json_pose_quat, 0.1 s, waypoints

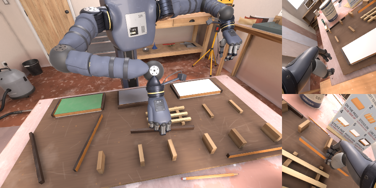R 609 -166 61, -6 2 -100, 94 -34 -6, 5, tips 15 37 124, 23 57 125, 5 55 126, -10 40 61, -21 40 55. L 460 360 164, 0 -1 -100, -96 28 0, 31, tips 15 -24 124, 24 -70 125, 6 -70 125, -10 -40 66, -21 -39 60. Base. Camera 850 -361 482, -70 34 -63, 48 88 -6
{"right": {"position": [0.609, -0.166, 0.061], "rotation": [0.026, -0.820, -0.572, 0.019], "gripper": 0.005, "thumb": [0.015, 0.037, 0.124], "index": [0.023, 0.057, 0.125], "middle": [0.005, 0.055, 0.126], "ring": [-0.010, 0.040, 0.061], "little": [-0.021, 0.040, 0.055]}, "left": {"position": [0.460, 0.360, 0.164], "rotation": [0.000, 0.601, -0.799, 0.003], "gripper": 0.031, "thumb": [0.015, -0.024, 0.124], "index": [0.024, -0.070, 0.125], "middle": [0.006, -0.070, 0.125], "ring": [-0.010, -0.040, 0.066], "little": [-0.021, -0.039, 0.060]}, "base": [0.000, 0.000, 0.000]}

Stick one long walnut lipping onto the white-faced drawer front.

{"right": {"position": [0.594, -0.090, 0.066], "rotation": [0.030, -0.819, -0.572, 0.020], "gripper": 0.000, "thumb": [0.016, 0.052, 0.119], "index": [0.022, 0.050, 0.122], "middle": [0.005, 0.046, 0.121], "ring": [-0.010, 0.040, 0.059], "little": [-0.021, 0.041, 0.053]}, "left": {"rotation": [0.000, 0.597, -0.802, 0.004], "gripper": 0.032, "thumb": [0.015, -0.024, 0.125]}, "base": [0.001, 0.000, 0.000]}
